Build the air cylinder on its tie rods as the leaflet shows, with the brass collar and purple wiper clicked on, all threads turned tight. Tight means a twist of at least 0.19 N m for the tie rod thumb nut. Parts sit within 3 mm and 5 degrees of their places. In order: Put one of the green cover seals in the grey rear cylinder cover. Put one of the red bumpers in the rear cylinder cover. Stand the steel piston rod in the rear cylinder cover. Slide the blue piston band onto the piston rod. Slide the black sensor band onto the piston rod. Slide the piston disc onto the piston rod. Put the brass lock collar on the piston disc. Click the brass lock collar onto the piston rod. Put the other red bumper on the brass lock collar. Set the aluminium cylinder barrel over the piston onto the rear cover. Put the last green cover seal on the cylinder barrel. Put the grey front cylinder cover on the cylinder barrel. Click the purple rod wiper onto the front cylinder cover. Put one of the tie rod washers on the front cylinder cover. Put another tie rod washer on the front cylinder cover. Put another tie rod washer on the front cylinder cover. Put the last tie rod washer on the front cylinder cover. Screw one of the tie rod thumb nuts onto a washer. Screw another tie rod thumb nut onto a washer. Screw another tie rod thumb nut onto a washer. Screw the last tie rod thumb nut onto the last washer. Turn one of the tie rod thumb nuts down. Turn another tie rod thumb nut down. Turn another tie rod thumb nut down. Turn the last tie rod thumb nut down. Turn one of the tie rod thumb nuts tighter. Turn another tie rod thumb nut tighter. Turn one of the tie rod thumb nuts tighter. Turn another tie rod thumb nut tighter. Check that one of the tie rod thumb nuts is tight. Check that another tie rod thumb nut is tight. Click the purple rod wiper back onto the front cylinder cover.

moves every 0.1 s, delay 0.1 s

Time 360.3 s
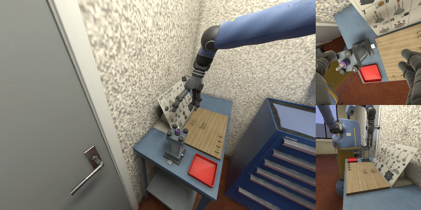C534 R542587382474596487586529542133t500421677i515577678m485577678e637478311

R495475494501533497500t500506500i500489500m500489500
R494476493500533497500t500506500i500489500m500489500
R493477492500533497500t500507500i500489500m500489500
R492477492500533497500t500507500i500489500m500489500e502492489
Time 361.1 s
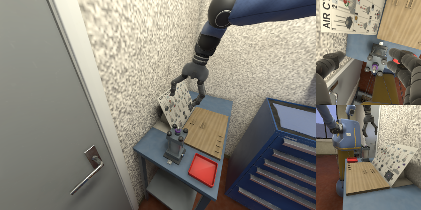C534 R537569377481598509587521455091t500438677i515551678m485551678e641472303

R487488484498533497500t500509500i500488500m500488500e486488502
R485494482497533498500t500509500i500488500m500488500e483490505
R485504483497533498500t500510500i500488500m500488500e483495509
R487512485497533498500t500511500i500487500m500487500e483499514
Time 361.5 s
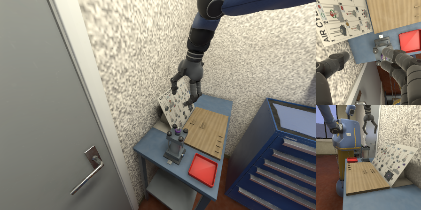C534 R532566370491599513556516419065t500449677i515536678m485537678e634467303

R490518489497533499500t500512500i500494500m500494500e485504517
R492521492497533499500t500513500i500494500m500494500e483497512
R494522493497534500500t500513500e480493508
R494521494497534500500t500505499i500499499m500498499e484499511
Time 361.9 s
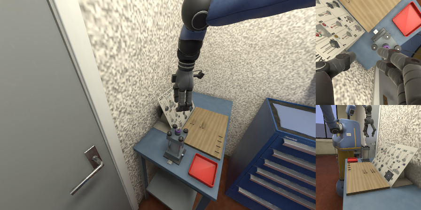C534 R528575366499599511505511401037t500466677i515526678m485526678e624465309

R496522495497533500500t500509497i500492498m500492498e491511516
R497523497497533501500t500505500i500499500m500499500e495517519
R497523498497533502500t500507499i500496499m500496499e498519519
R497522498497533502500t500513496i500491497m500491497e500519518
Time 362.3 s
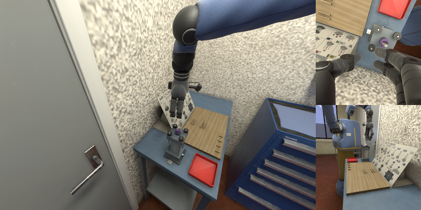C534 R528584365503600506463507407026t500473676i515522677m485522678e621468314

R497523498498533502500t500500501i500502501m500502501e502521517
R498522499498533502500t500496502e505523516
R499522499498533502500i500507502m500507502e508524514
R499521499498531503500e509524512
